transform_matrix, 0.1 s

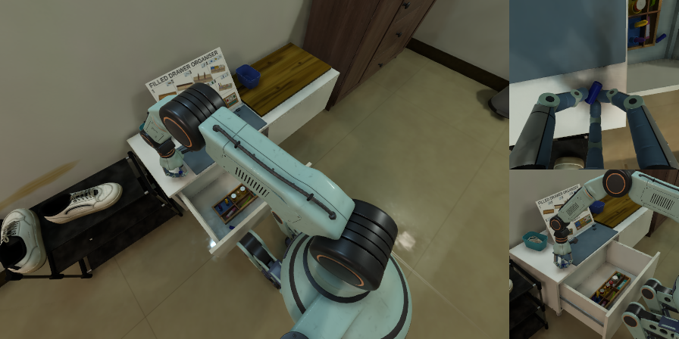R 584 141 266, -5 5 -100, -76 65 7, 14, tips 0 -18 146, 10 8 145, -11 9 146. Base. Camera 71 167 1048, 34 -32 -89, -68 -73 0
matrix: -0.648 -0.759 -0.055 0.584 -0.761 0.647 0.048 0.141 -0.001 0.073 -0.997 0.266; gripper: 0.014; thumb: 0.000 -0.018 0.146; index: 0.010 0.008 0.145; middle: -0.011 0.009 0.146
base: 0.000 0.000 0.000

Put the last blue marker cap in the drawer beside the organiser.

matrix: -0.647 -0.760 -0.054 0.584 -0.762 0.645 0.048 0.141 -0.001 0.072 -0.997 0.266; gripper: 0.000; thumb: 0.000 -0.010 0.143; index: 0.008 0.003 0.144; middle: -0.007 0.000 0.142
